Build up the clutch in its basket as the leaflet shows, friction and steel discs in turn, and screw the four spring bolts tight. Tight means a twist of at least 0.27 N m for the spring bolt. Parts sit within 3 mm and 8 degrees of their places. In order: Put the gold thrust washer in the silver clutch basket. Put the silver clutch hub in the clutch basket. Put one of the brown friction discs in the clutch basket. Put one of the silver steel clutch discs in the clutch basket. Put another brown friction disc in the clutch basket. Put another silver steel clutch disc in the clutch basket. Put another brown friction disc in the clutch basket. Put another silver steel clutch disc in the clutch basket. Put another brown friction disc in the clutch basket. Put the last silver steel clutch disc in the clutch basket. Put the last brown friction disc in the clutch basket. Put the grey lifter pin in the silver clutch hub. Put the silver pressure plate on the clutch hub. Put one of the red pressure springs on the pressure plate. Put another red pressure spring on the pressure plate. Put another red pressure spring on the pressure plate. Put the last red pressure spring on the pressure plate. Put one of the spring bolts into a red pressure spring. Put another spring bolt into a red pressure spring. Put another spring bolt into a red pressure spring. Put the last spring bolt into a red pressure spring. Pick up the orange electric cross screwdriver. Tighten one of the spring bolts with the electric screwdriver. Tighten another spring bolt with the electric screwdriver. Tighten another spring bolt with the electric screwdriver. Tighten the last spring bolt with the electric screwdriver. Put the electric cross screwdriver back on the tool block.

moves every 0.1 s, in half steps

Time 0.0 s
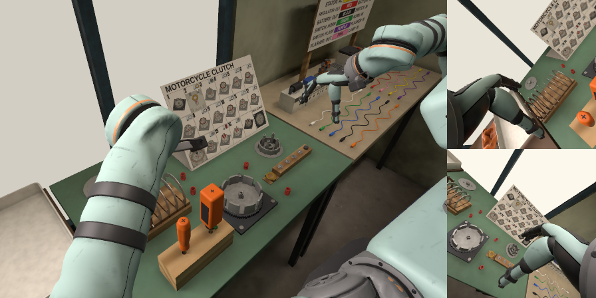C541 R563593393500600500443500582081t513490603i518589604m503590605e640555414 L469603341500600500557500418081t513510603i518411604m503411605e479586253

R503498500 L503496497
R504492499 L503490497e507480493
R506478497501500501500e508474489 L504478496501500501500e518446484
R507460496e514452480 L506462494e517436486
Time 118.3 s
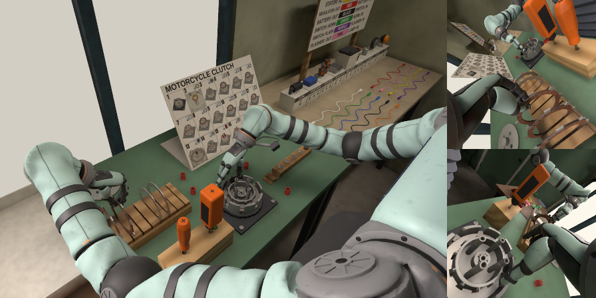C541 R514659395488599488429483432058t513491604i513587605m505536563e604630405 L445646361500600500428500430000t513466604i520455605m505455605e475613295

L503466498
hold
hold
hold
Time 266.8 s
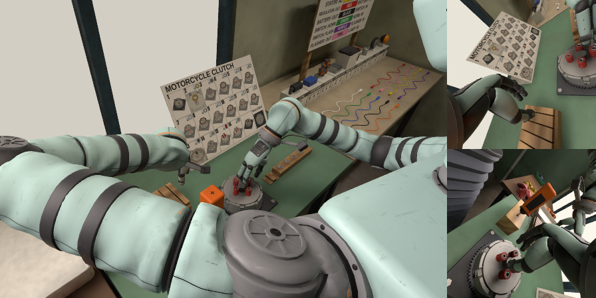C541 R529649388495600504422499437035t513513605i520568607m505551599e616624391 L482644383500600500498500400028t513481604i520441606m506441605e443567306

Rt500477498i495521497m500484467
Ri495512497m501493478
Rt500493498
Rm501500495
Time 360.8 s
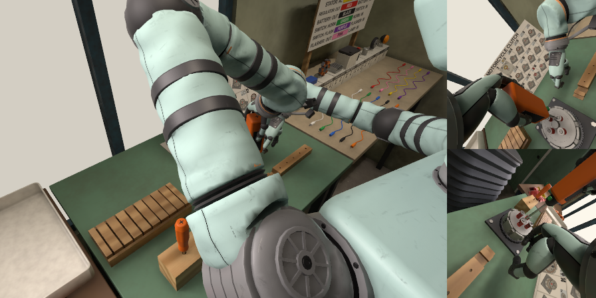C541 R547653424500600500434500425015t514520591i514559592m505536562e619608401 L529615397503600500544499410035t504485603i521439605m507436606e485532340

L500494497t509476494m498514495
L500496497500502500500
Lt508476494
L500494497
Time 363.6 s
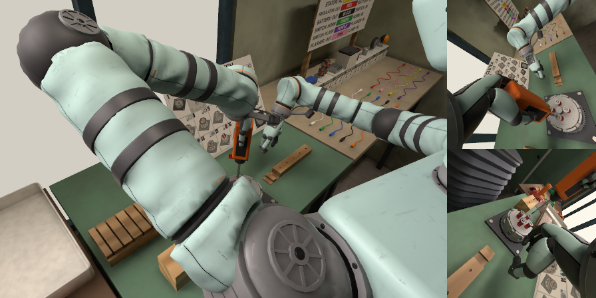C541 R547653424500600500434500425015t514520591i514559592m505536562e619608401 L520613389501600499481499402036t513486604i520437605m506438605e461538324

hold
hold
L500496497
L498498499
L500500497
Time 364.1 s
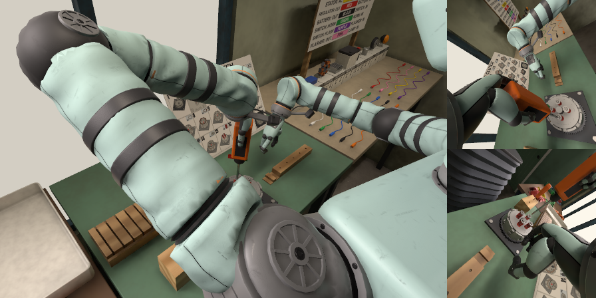C541 R547653424500600500434500425015t514520591i514559592m505536562e619608401 L519614389501600499481499402036t512486604i520437605m506438605e461538324

L501502498
L501502498
hold
L501498496
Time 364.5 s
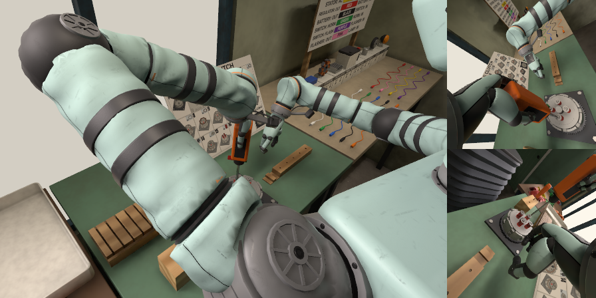C541 R547653424500600500434500425015t514520591i514559592m505536562e619608401 L519615389501600499480499402036t512486604i520437605m506438605e461539325

L501498496
hold
hold
L501498498
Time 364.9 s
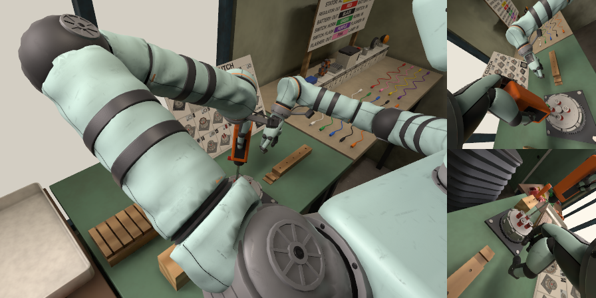C541 R547653424500600500434500425015t514520591i514559592m505536562e619608401 L519615389501600499481499402036t512486604i520437605m506438605e461539325

L501502498
L501502498
L501502496
L501502496
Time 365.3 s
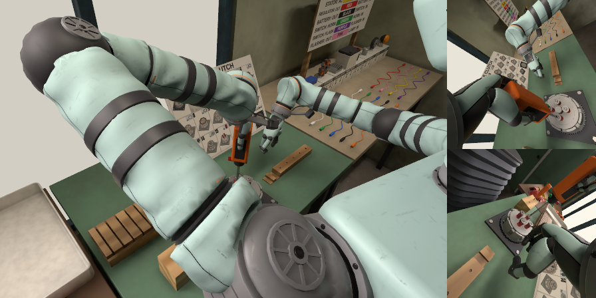C541 R547653424500600500434500425015t514520591i514559592m505536562e619608401 L519616389501600499481499402036t512486604i520437605m506438605e461540325

L500502497t503475494
hold
hold
hold
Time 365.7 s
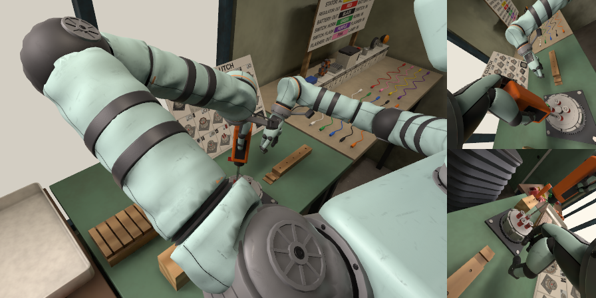C541 R547653424500600500434500424015t514520591i514559592m505536562e619608401 L519616389501600499481499402036t513486604i520437605m506438605e461540325

hold
hold
L500504497
hold
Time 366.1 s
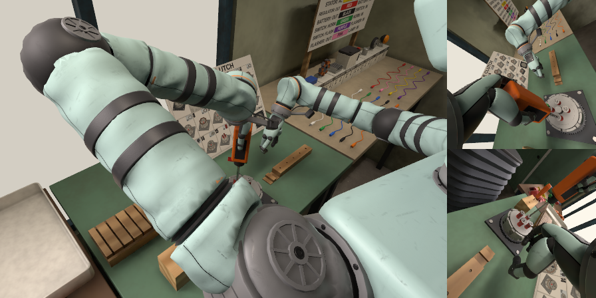C541 R547653424500600500434500424015t514520591i514559592m505536562e619608401 L519616389501600499481499402036t513486604i520437605m506438605e461540325

hold
hold
hold
hold
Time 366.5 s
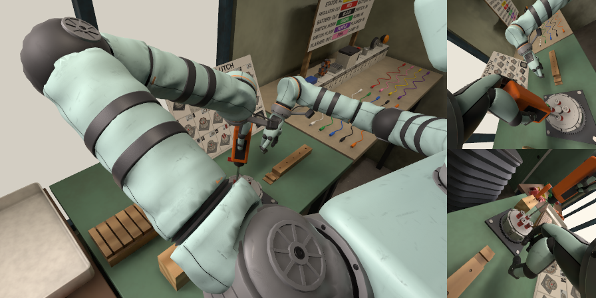C541 R547653424500600500434500425015t514520591i514559592m505536562e619608401 L519616389501600499481499402036t513487604i520437605m506438605e461540325

hold
hold
hold
L502504497
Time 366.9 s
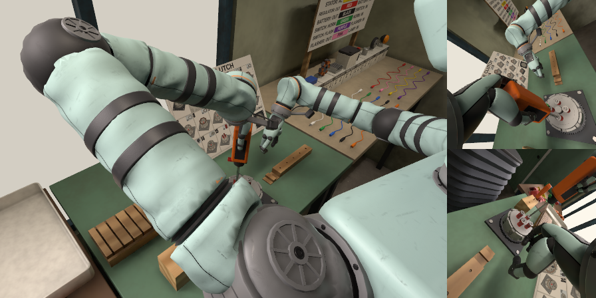C541 R547653424500600500434500424015t514520591i514559592m505536562e619608401 L519616389501600499481499402036t513487604i520437605m506438605e461540325

hold
L500504497
hold
hold
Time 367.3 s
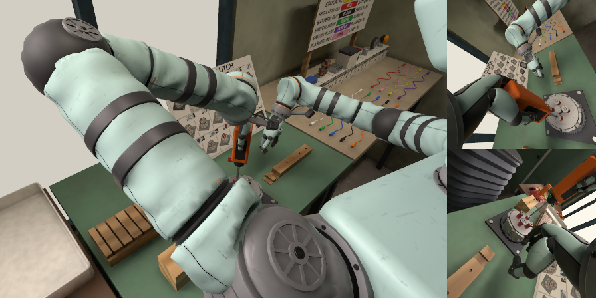C541 R547653424500600500434500425015t514520591i514559592m505536562e619608401 L520616389501600499481499402036t513487604i520437605m506438605e461540325

hold
hold
L500504497
hold
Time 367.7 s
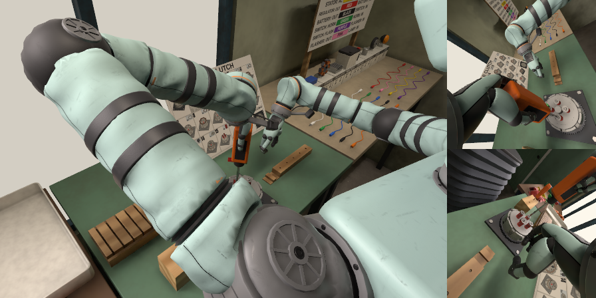C541 R547653424500600500434500424015t514520591i514559592m505536562e619608401 L519616389501600499481499402036t513487604i520437605m506438605e461540325

hold
hold
hold
L500504497
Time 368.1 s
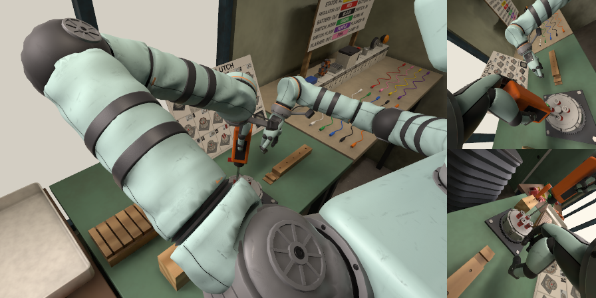C541 R547653424500600500434500425015t514520591i514559592m505536562e619608401 L519616389501600499481499402036t513487604i520437605m506438605e461540325

hold
Lt501475494
L501504498
hold
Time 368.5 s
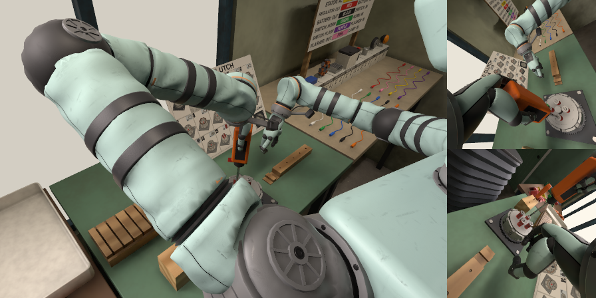C541 R547653424500600500434500425015t514520591i514559592m505536562e619608401 L520617389501600499481499402036t513487604i520437605m506438605e461541325

L500504497
hold
L500504497
hold
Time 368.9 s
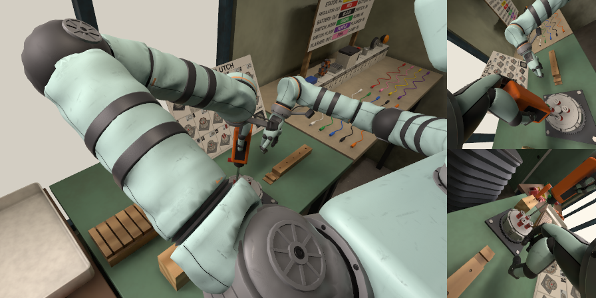C541 R547653424500600500434500425015t514520591i514559592m505536562e619608401 L519617389501600499481499402036t513487604i520437605m506438605e461541325

hold
hold
L500506497
hold
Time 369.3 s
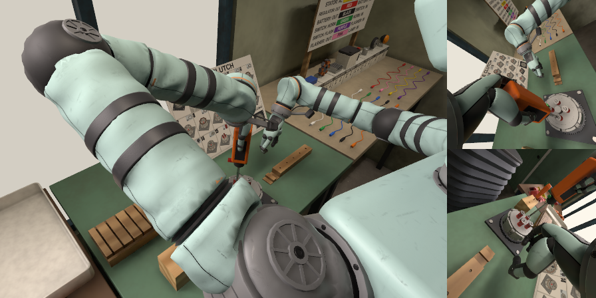C541 R547653424500600500434500425015t514520591i514559592m505536562e619608401 L519617389501600499481499402036t513487604i520437605m506438605e461541325

L500504497
hold
hold
hold
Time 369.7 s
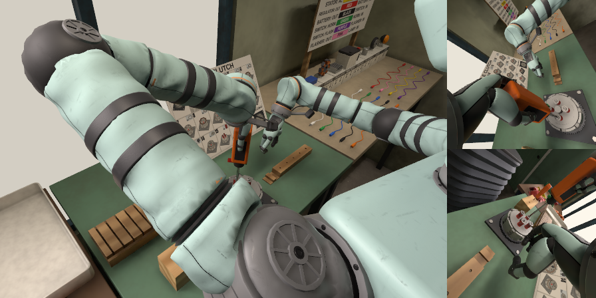C541 R547653424500600500434500425015t514520591i514559592m505536562e619608401 L519617389501600499481499402036t513487604i520437605m506438605e460541325

hold
hold
hold
L501504498
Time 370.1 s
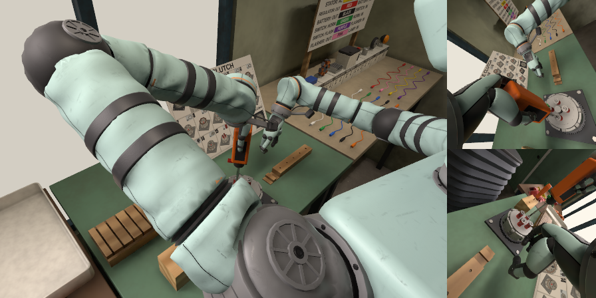C541 R547653424500600500434500425015t514520591i514559592m505536562e619608401 L519617389501600499481499402036t514487604i520437605m505438605e460541325

hold
Lt499474494i500512498m500511497
hold
Lt493474493m500509497
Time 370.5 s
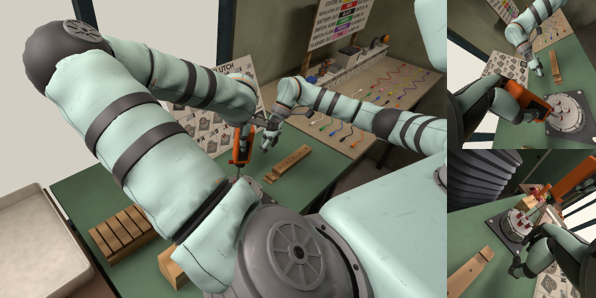C541 R547653424500600500434500425015t514520591i514559592m505536562e619608401 L519617389501600499482499402036t521486604i520436606m505440605e461541326

hold
Lt486475493i500515497
Lt484475493m501507498
L501502496500496500500t483475493i501515497
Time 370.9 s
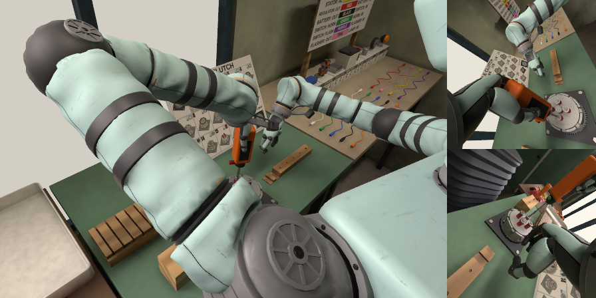C541 R547653424500600500434500424015t514520591i514559592m505536562e619608401 L519617389501600499484500401035t523486604i519435606m505440605e461541326

L501498496500476500500
L501494496500462500500
L501496496500456500500t484475492
L502496497500460500500e534482522
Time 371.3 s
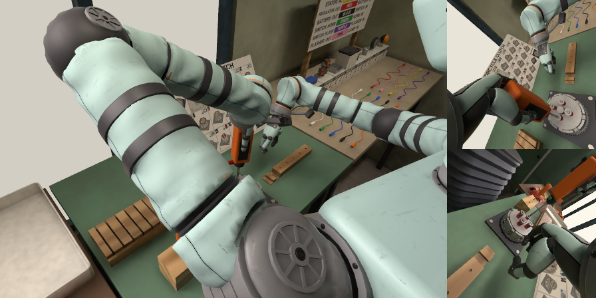C541 R547653424500600500434500425015t514520591i514559592m505536562e619608401 L519617389502600500515499401036t513486604i521436606m506437605e465538329

L501494496500472500500t490476493i500513497m500511496
L500492497502480501500
L498490496500482503500
L499490494500484500500t497477494i499511498m499513496
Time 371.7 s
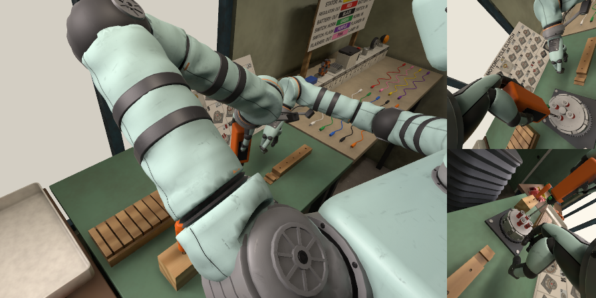C541 R547653424500600500434500424015t514520591i514559592m505536562e619608401 L519617389501600500533499405036t507486604i522438605m507436605e471535332

L501488496500488500500
L501486496500490500500t501476494i498510498
L502484497500494500500
Lt505476494
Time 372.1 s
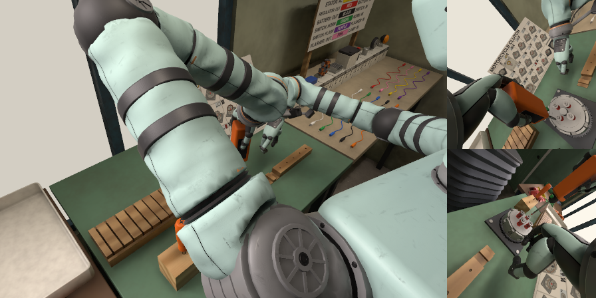C541 R547653424500600500434500425015t514520591i514559592m505536562e619608401 L519615389502600500539499408035t503485603i522439605m507436605e473533333

L501492496500504500500
L500492497500506500500t509476495i498509498m498514496
L498494499
L498496499500502500500t509476494
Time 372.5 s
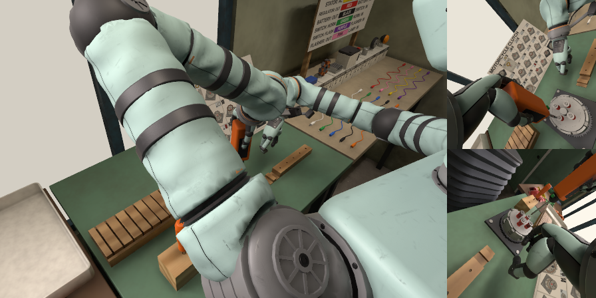C541 R547653424500600500434500425015t514520591i514559592m505536562e619608401 L519615389501600500537499407036t507486604i521438605m506437605e472533332

hold
hold
L502488497500502500500
L501480498500506500500t505475494i498512498
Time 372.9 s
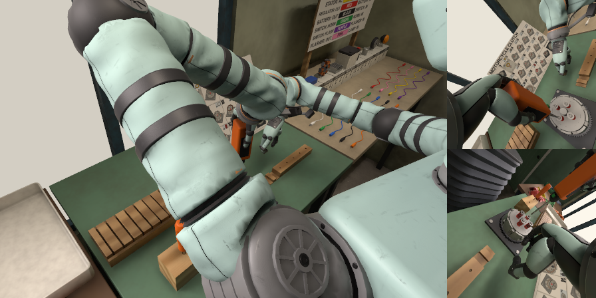C541 R547653424500600500434500425015t514520591i514559592m505536562e619608401 L519613389502600500535499406036t511486604i521437605m506437605e472533332

L501484506500516500500
L503492512502526501500
L504496515503530500500
L502496514501530498500
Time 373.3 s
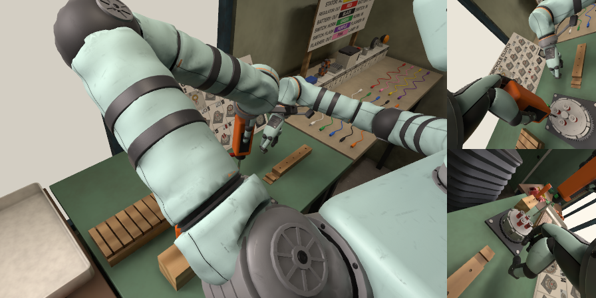C541 R547653424500600500434500425015t514520591i514559592m505536562e619608401 L520613392501600500516500401036t513486604i521437606m506437605e468535330

L503496512500530500500
L503494512503532500500
L504494515503532500500
L505494514501530498500
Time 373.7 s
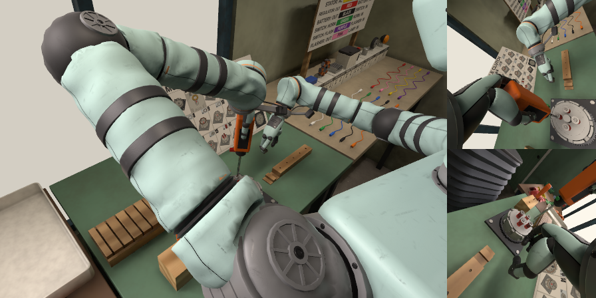C541 R547653424500600500434500425015t514520591i514559592m505536562e619608401 L521612396501600501492501400036t513486604i521437606m506437605e464539329

L503494510501524498500e494508498
L503498507502518501500
L502498504502510501500
L501498498
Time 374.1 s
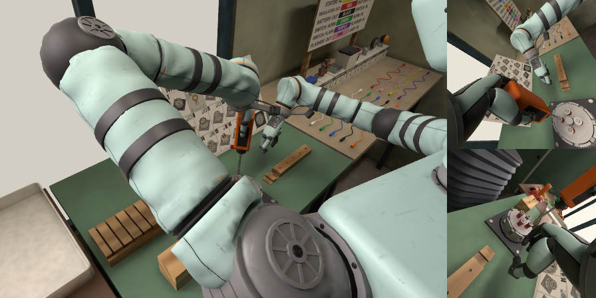C541 R547653424500600500434500425015t514520591i514559592m505536562e619608401 L521613398501600501480501402036t513486604i521437606m506437605e463541329

L500498497
hold
hold
L500496497
L497496498498500499500
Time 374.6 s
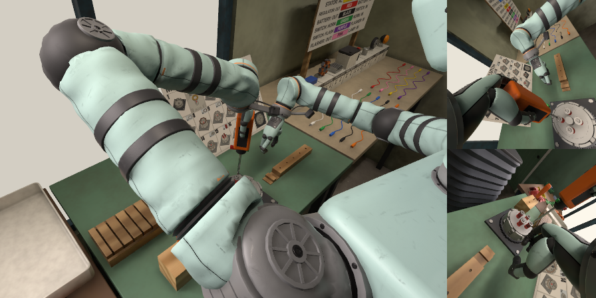C541 R547653424500600500434500425015t514520591i514559592m505536562e619608401 L521613398501600501480501402036t513486604i521437606m506437605e463541329

L497498498
L498502499
L500502497
L501500496
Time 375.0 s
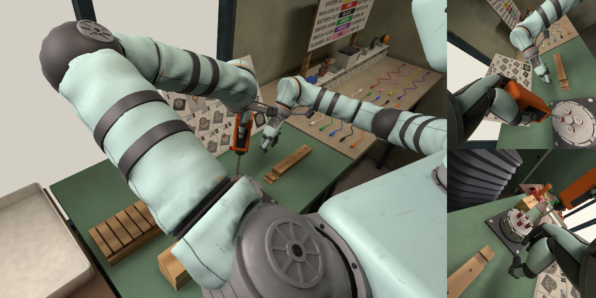C541 R547653424500600500434500425015t514520591i514559592m505536562e619608401 L520614398502600500480501402036t513486604i521437606m506437605e463542329

L502500497
L501500498
hold
hold
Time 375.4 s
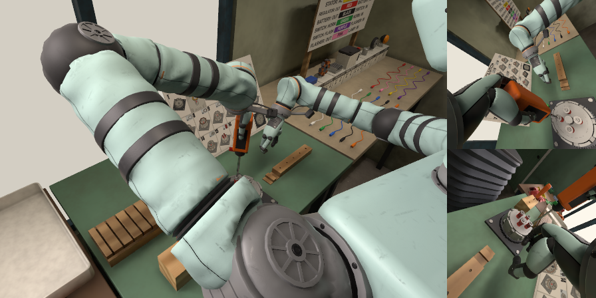C541 R547653424500600500434500424015t514520591i514559592m505536562e619608401 L520615398502600500480501402036t513486604i521437606m506437605e463543329

hold
L501498496
L501502496
L500502497
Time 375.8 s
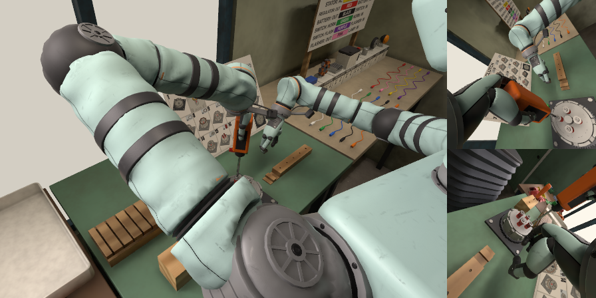C541 R547653424500600500434500425015t514520591i514559592m505536562e619608401 L520616398502600500480501402036t513486604i521437606m506437605e463543329

L501500498
L501502498
hold
L500502497
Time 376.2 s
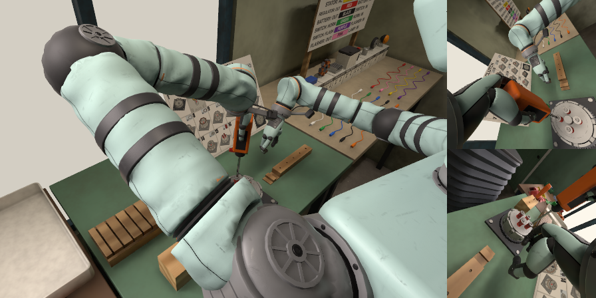C541 R547653424500600500434500425015t514520591i514559592m505536562e619608401 L520616398502600500480501402036t513486604i521437606m506437605e463543330

hold
hold
hold
hold
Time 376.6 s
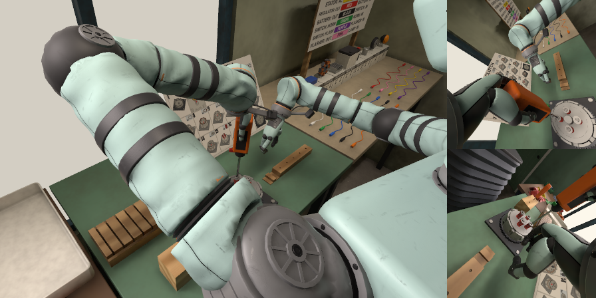C541 R547653424500600500434500425015t514520591i514559592m505536562e619608401 L520616398502600500481501402036t513486604i521437606m506438605e463543330

hold
L500504497
hold
hold
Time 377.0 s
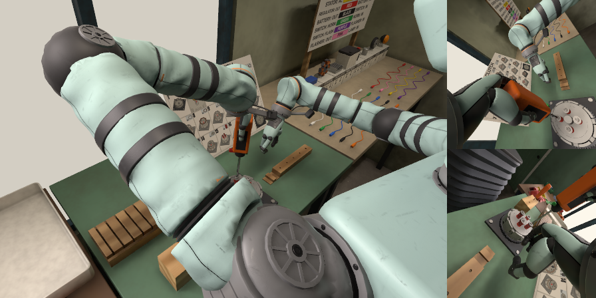C541 R547653424500600500434500425015t514520591i514559592m505536562e619608401 L520616398502600500481501402036t513486604i521437606m506438605e463543330

hold
hold
hold
hold
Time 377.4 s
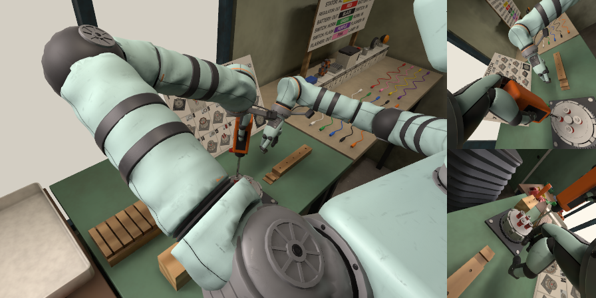C541 R547653424500600500434500425015t514520591i514559592m505536562e619608401 L520616398502600500481501402036t513486604i521437606m506438605e463543330

hold
hold
L502504497
hold
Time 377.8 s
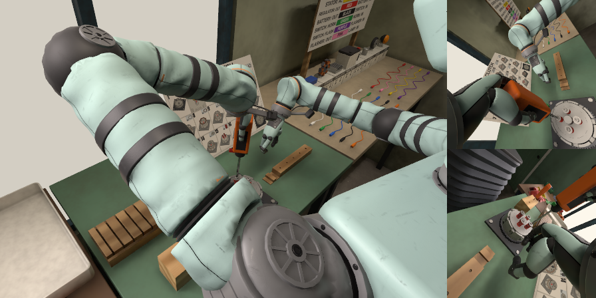C541 R547653424500600500434500424015t514520591i514559592m505536562e619608401 L521616398502600501481501402036t513486604i521437606m506438605e463544330

L500504497
hold
hold
hold
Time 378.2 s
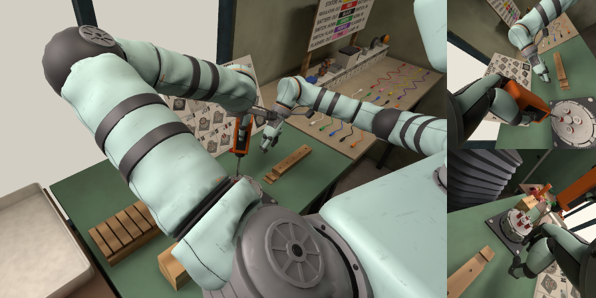C541 R547653424500600500434500425015t514520591i514559592m505536562e619608401 L520616398502600500481501402036t513486604i521437606m506438605e463544330

hold
hold
hold
L501504496
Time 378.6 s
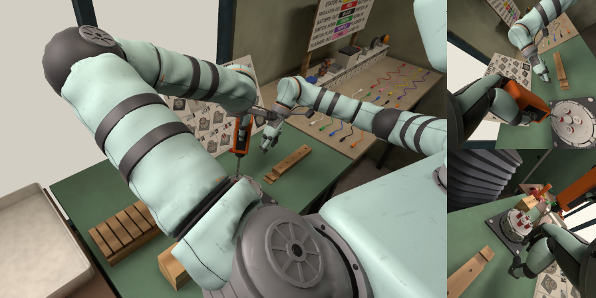C541 R547653424500600500434500424015t514520591i514559592m505536562e619608401 L520616398502600500481501402036t513486604i521437606m506438605e463544330

hold
L500504497
hold
hold
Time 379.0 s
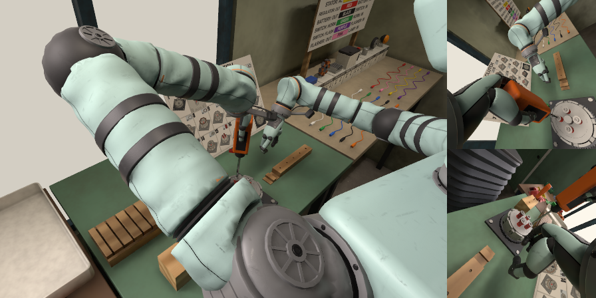C541 R547653424500600500434500425015t514520591i514559592m505536562e619608401 L520616398502600501481501402036t513486604i521437606m506438605e463544330

hold
hold
hold
L500506497
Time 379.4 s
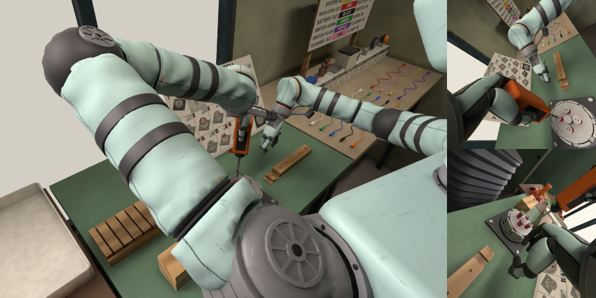C541 R547653424500600500434500425015t514520591i514559592m505536562e619608401 L520617398502600501481501402036t513486604i521437606m506438605e463544330

hold
hold
hold
hold
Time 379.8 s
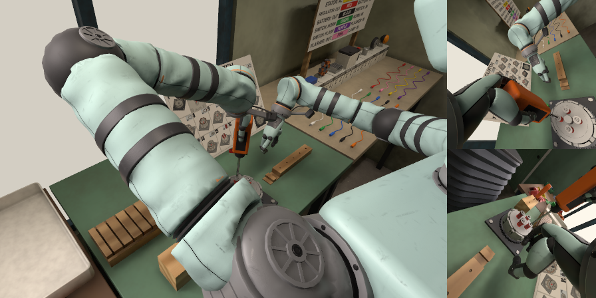C541 R547653424500600500434500425015t514520591i514559592m505536562e619608401 L520617398502600501481501402036t513486604i521437606m506438605e463544330

hold
hold
hold
hold
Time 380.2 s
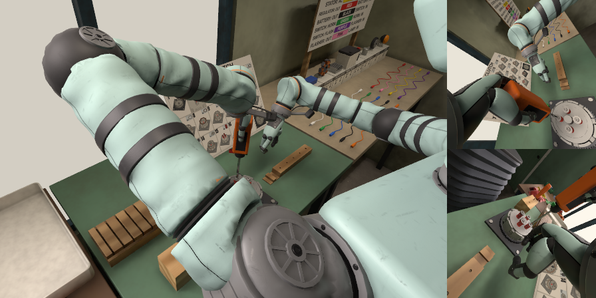C541 R547653424500600500434500424015t514520591i514559592m505536562e619608401 L520617398502600501481501402036t513486604i521437606m506438605e463544330

hold
hold
hold
hold
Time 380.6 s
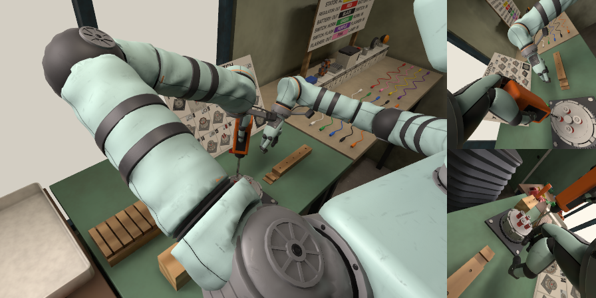C541 R547653424500600500434500425015t514520591i514559592m505536562e619608401 L520617398502600501481501402036t513486604i521437606m506438605e463544330

hold
hold
L502504497
hold
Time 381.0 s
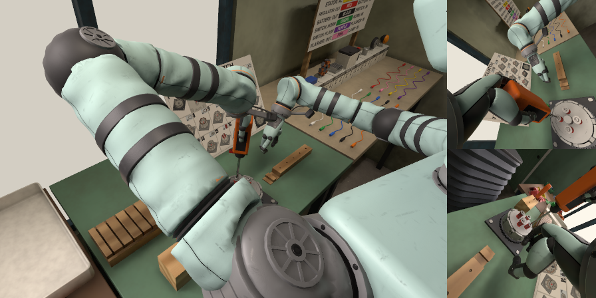C541 R547653424500600500434500425015t514520591i514559592m505536562e619608401 L520617398502600500481501402036t513486604i521437606m506438605e463544330

hold
L500504497
Lt499475494i499513497m500511497
hold
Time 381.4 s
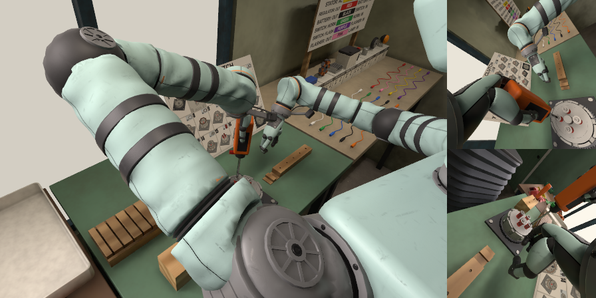C541 R547653424500600500434500425015t514520591i514559592m505536562e619608401 L520617398502600501481501402036t517487604i520436606m505439605e463544330

hold
Lt494474493i499514497m500509497
Lt490474493
hold
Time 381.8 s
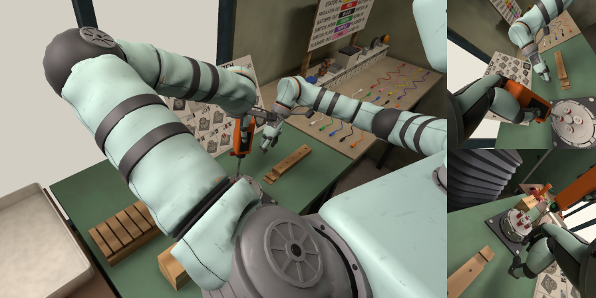C541 R547653424500600500434500424015t514520591i514559592m505536562e619608401 L520617398502600501482501402035t523486604i518436605m505441604e463544330

Lt485475493i501515497m501507498
Lt484474493
Lt483474493
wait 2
L502500497500486500500
